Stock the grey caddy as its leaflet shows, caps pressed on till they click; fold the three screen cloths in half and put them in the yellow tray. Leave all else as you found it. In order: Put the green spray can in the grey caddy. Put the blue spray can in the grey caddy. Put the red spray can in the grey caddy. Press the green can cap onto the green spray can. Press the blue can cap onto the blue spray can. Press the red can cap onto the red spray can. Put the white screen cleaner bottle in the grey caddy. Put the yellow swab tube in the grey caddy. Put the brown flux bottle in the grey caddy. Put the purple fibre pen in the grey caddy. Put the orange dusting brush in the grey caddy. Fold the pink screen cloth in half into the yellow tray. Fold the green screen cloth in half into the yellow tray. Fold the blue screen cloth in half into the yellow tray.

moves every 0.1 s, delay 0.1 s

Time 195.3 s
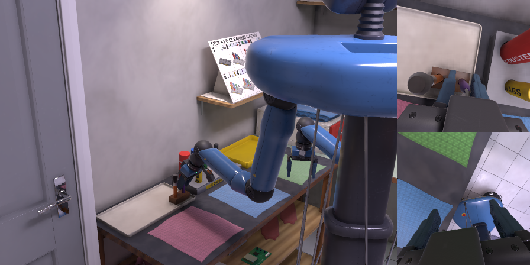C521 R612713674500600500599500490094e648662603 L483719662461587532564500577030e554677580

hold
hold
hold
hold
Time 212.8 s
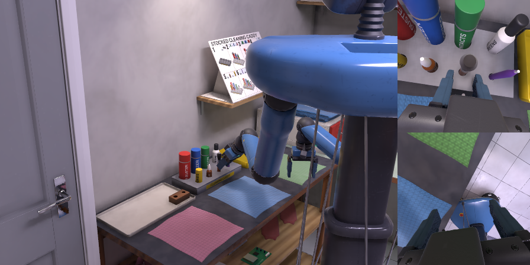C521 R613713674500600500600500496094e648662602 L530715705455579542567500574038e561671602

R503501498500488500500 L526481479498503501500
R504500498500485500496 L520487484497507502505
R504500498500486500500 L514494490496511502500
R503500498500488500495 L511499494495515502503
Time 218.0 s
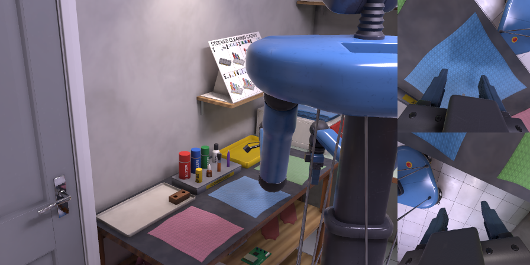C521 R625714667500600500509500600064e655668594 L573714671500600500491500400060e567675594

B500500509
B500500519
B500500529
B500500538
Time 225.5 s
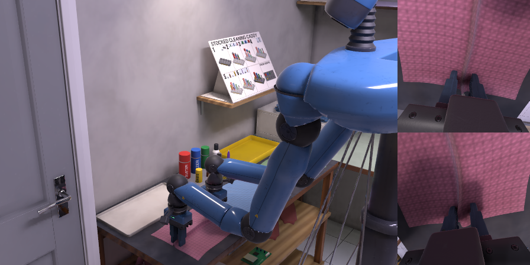C521 R516732620500600500422500563025e594675604 L483732579500600500578500437025e545682530

hold
R500504501500500500493 L499504500500500499493
hold
hold
L500504500
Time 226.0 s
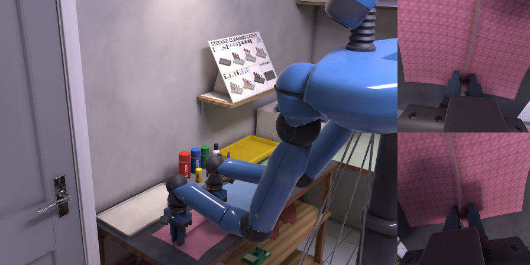C521 R516732620500600500422500563019e594675604 L483732580500600500578500437019e545682530

R500504501500500500493 L500504500500500500493
hold
hold
hold
R500504500500500500495 L500504500500500500496
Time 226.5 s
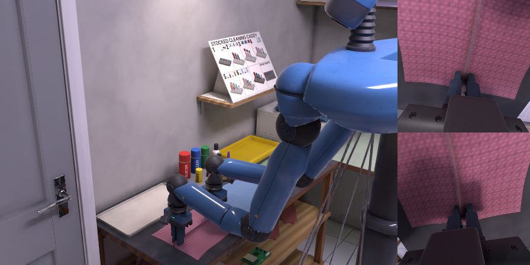C521 R516732620500600500422500563013e594675604 L483732580500600500578500437013e545682530

hold
L500504500500500499497
hold
R500504500500500499495
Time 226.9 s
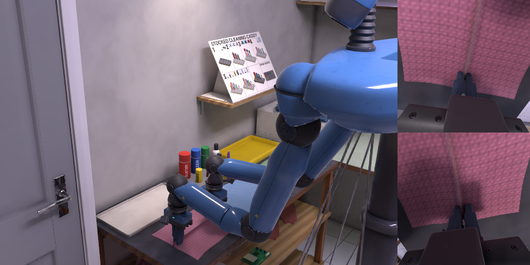C521 R516732620499600500422499563009e594675604 L483732579500600500578500438003e545682530

R500504500499500499495
hold
R501505501
hold
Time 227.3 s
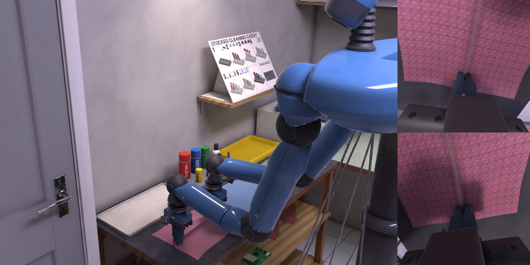C521 R516732620499600500422500563005e594675604 L483732579500600500578500438003e545682530

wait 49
R501503501 L499501500
R501500501 L499498500
R501495501 L499493501
R502490501 L500487501
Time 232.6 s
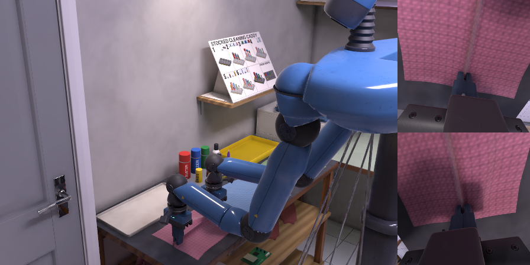C521 R516731620499600499422500563004e594675604 L483732579501600500578500438003e545682530

R502484500501500500490 L500482500
R501479500 L500479499500500501500
R501477500501500501500 L500477499501500502500
R500476501502500502500 L500476500502501502500
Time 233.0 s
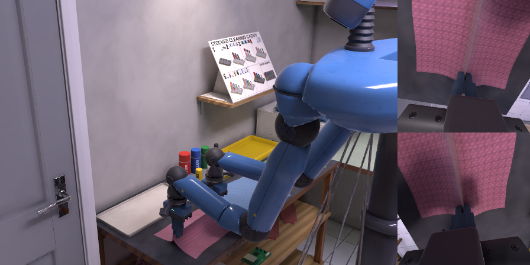C521 R516724620499600500422499563003e594675604 L483724580499600500578501438003e544682531

R500476501503500503500 L499476500503501503500
R500477500504500504500 L499477500504500505500
R501479500505501505500 L499479500504500506500
R501480500505501506500 L499480501505500506500
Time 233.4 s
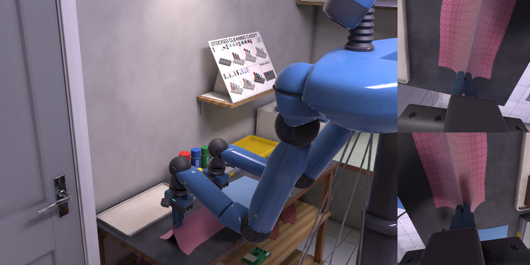C521 R516713620493600505423491563003e595676603 L483713580494600506577509437003e545682530

R500482501505501506500 L499481501505501506500
R499483501505501506500 L498483501505501506500
R500483501506500506500 L498483501505500507500
R500482500506500507500 L498483500505500507500
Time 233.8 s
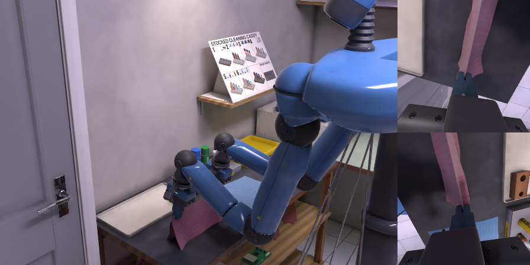C521 R516705621484598513425479563003e598677601 L482705580484598514575521438003e547683528

R500482500505501507500 L499483500505501506500
R500484501505501506500 L499483500505501506500
R500486501505501505500 L499485501504500505500
R500489501504500504500 L499489501503500504500
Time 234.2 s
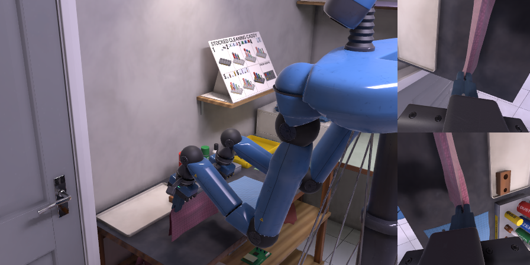C521 R516698621475594521428467561003e601679599 L482697581476595522572533439003e549684526

R500492500502500502500 L499492500502500503500
R500494500502500502500 L499494500501500502500
hold
L500499500500500501500
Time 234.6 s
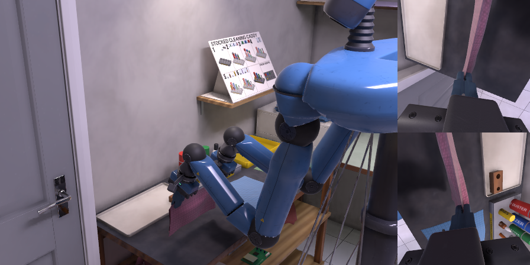C521 R515694621471593524429462560003e602679599 L481694581472593524571537440003e550684526

hold
hold
hold
hold
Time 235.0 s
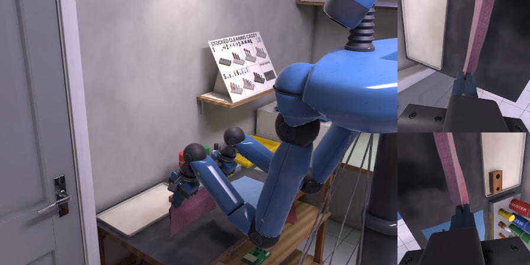C521 R515694621471593524429462560003e602679599 L481694581472593524571537440003e550684526

hold
hold
hold
hold
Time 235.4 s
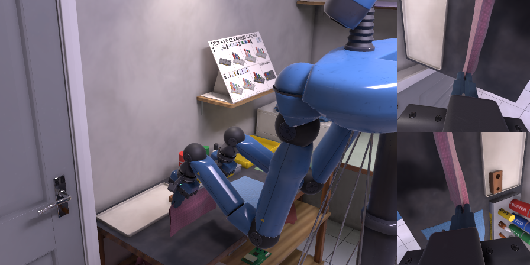C521 R515694621471593524429462560003e602679599 L481694581472593524571537440003e550684526

hold
B500498501
B500494501
B500487500
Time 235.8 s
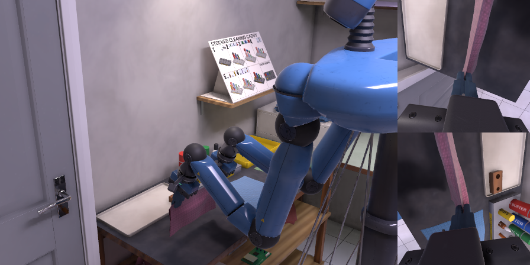C521 R516694621471593524429462559003e602679599 L482694581472593524571537440003e550684526

B500479500
B500472500
L502499502 B500466500
B500459500
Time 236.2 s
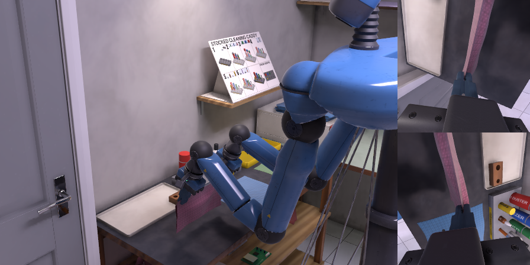C521 R522694628471593524429462560003e607679605 L488694589472593524571537440003e556684532

B500454501
B501450501
B501445501
B500441500
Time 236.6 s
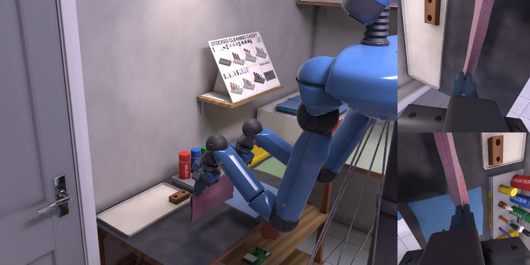C521 R536694644471593524429462559003e620679620 L502694604472593524571538440003e569684547

B500438500
B500437501
R501499501 B500435501
B500434500
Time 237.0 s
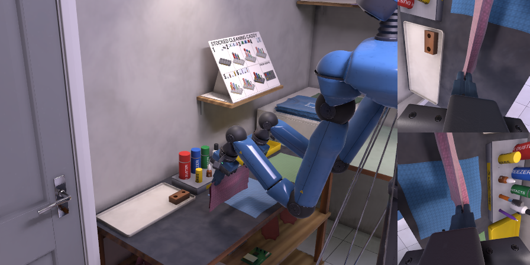C521 R554694665471593524429462559003e638679640 L520694625471593524571537440003e587684567

B501434500
B501436501
B500438501
B500440500
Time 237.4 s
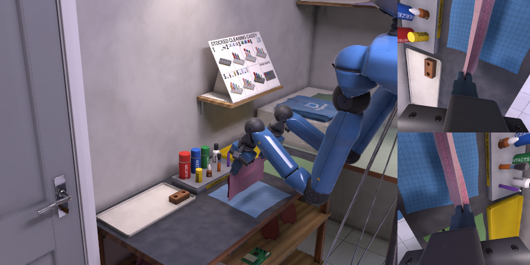C521 R572694687471593524429462559003e657679662 L539694647471593524571537441003e606684589

B500443500
B500448501
B500452501
B500457500
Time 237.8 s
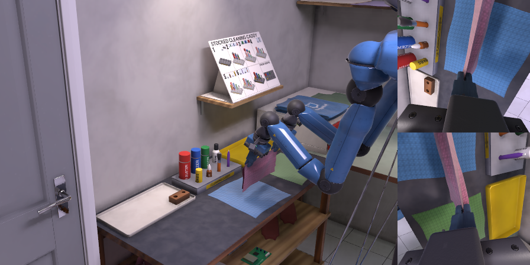C521 R589694705470593524429462559003e673679681 L555694665471593524571537441003e622684608

B500463500
B500470500
B501476500
B500483500
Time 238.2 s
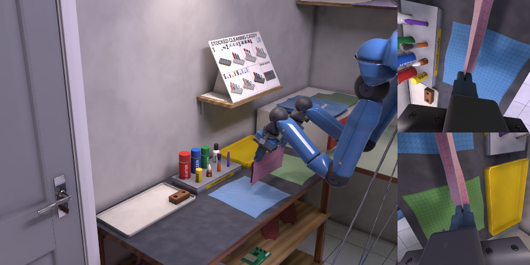C521 R599694717470593524429462559003e684679694 L565694677471593524571537441003e633684620

B500490501
hold
hold
hold
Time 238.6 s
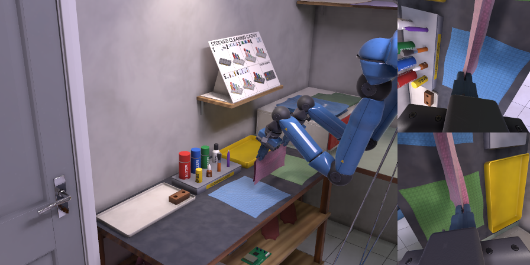C521 R601694719470593524429462559003e687679698 L567694679471593524571537441003e636684624

hold
hold
L501499501
hold
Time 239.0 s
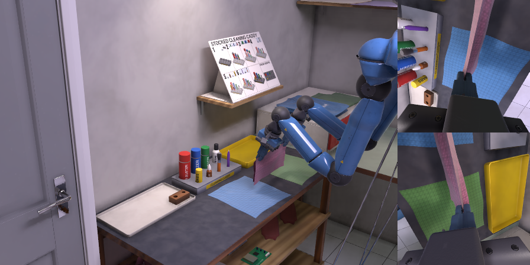C521 R601694719471593524429462559003e687679698 L567694679471593524571537441003e636684624

hold
hold
hold
hold
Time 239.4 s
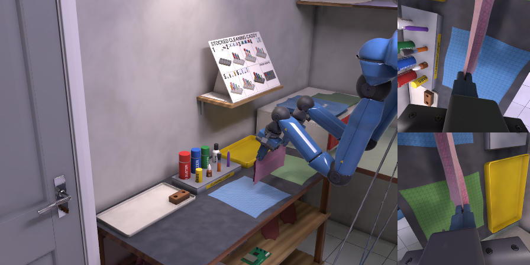C521 R601694719471593524429462559003e687679698 L567694679471593524571537441003e636684624

hold
R501500503 L501500503
R501499506501500501500 L501500506501500501500
R502499510501500502500 L501499510502500502500
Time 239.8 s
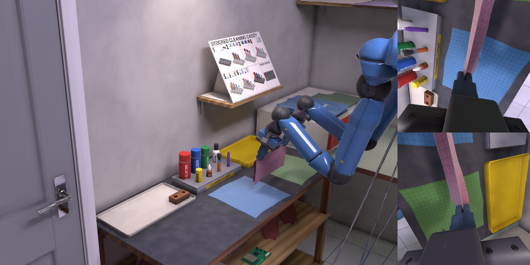C521 R601694720470592524429462559003e687679698 L567694680471593524571538441003e636684624

R503500514502500502500 L503499513502500502500
R504500518503500503500 L504499517502500503500
R504499521503500504500 L504499521503500504500
R505499525503500504500 L504499525503500504500
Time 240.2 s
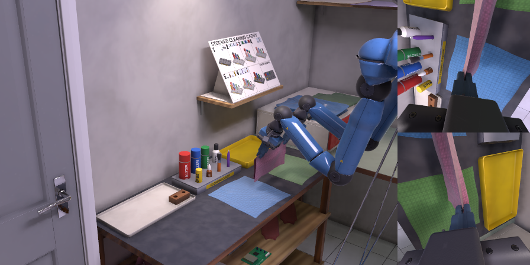C521 R602694726467590527430457558003e690680699 L568694686468591527570542442003e637684625

R505499529504501505500 L505499529504500505500
R506499532505501505500 L505499532504500505500
R507498534505500505500 L506499534504501505500
R507499535505500506500 L506498536505501506500
